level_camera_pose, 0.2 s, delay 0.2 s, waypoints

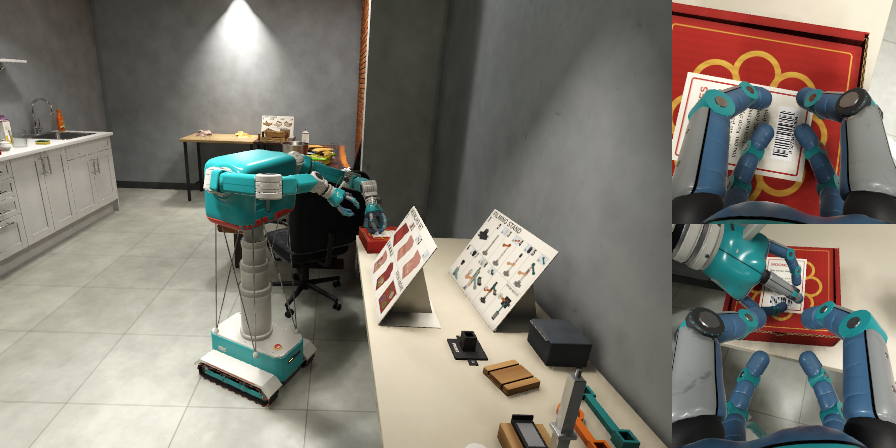R 93 520 1731, 80 57 20, -24 60 -77, 41, tips 0 -27 123, 26 0 123, 0 27 123, -27 0 123. L 209 626 1754, 19 76 -62, -52 -46 -73, 29, tips 0 22 123, 22 0 123, 0 -21 122, -21 0 123. Base. Camera 700, 1 32 95, 100 -3 0
R523630683580557520476560423041t500500500i500500500m500500500r500500500 L552657689519576438448454427029t500500500i500500500m500500500r500500500 B500500500

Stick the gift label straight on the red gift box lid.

R523630683580557519475560424041i499500500 L552657689519577439448455427033m500497502 B499500500
